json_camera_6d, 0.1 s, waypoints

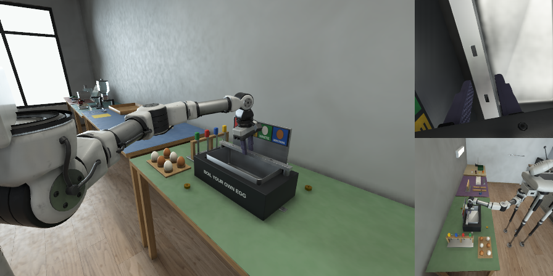R 181 53 864, 17 90 41, -76 38 -53, 33. Base. Camera 1275, -1 -94 -33
{"arm": {"position": [0.181, 0.053, 0.864], "rotation": [0.629, 0.219, -0.746, -0.759, 0.384, -0.527], "gripper": 0.033}, "base": [0.000, 0.000, 0.000]}

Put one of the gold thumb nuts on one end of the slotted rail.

{"arm": {"position": [0.177, 0.024, 0.852], "rotation": [0.628, 0.220, -0.747, -0.759, 0.385, -0.525], "gripper": 0.033}, "base": [0.000, 0.000, 0.000]}
